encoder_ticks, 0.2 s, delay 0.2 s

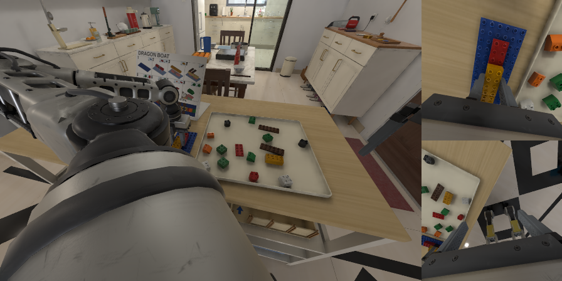R joints 111 9 -88 86 -69 96 -102, 402 27 263, 0 0 -100, 0 -100 0, 110. L joints 81 129 -101 128 83 -72 51, 153 487 48, 1 0 -100, 78 -63 0, 31. Torso joints 370. Base. Head 62 44. Camera 79 72 447, 34 63 -70, 88 -47 0
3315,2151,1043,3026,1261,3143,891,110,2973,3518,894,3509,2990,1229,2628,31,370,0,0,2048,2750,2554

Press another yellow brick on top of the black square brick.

3315,2148,1042,3021,1261,3144,890,110,2970,3506,867,3498,2976,1254,2632,21,370,0,0,2048,2748,2553
